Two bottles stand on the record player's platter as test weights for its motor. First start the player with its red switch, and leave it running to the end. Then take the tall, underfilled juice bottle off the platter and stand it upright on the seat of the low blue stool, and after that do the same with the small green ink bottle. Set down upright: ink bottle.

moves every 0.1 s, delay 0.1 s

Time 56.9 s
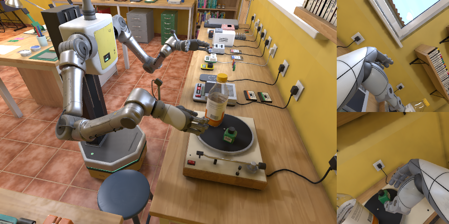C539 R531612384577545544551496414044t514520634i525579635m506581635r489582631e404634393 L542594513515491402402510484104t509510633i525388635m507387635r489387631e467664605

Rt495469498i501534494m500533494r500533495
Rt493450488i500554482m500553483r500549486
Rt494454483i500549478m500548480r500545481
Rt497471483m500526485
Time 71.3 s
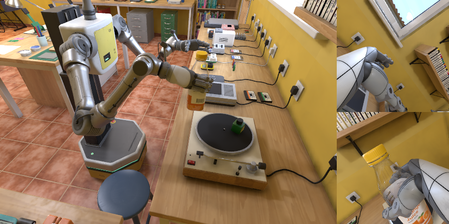C539 R537590416579543543551492414061t511503634i525582635m506579635r489587631e421628394 L542594513515491402402510484104t509510633i525388635m507387635r489387631e467664605

Rt492514500
Rt491514500m501497499
Rt491514500
Rt491514500
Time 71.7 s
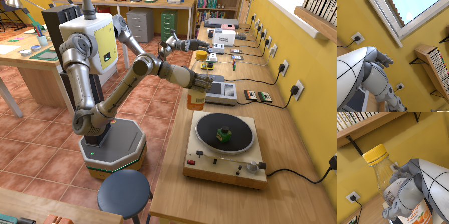C539 R537590416579543543551492414061t511503634i525582635m507579635r489587631e421628394 L542594513515491402402510484104t509510633i525388635m507387635r489387631e467664605

Rt491514500
Rt491514500
Rt491514500
Rt490514500
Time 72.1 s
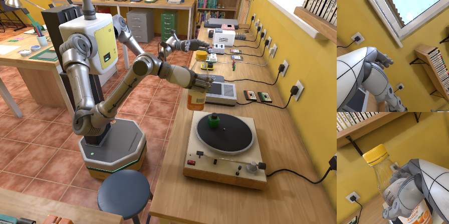C539 R537590416579543543551492414061t511503634i525582635m507579635r489587631e421628394 L542594513515491402402510484104t509510633i525388635m507387635r489387631e467664605

Rt490514500
Rt490514500
Rt490514500
Rt490514500
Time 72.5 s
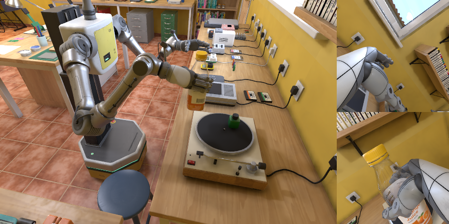C539 R537590416579543543551492414061t511503634i525582635m507579635r489587631e421628394 L542594513515491402402510484104t509510633i525388635m507387635r489387631e467664605

Rt490514500
Rt490514500
Rt490514500
Rt490514500
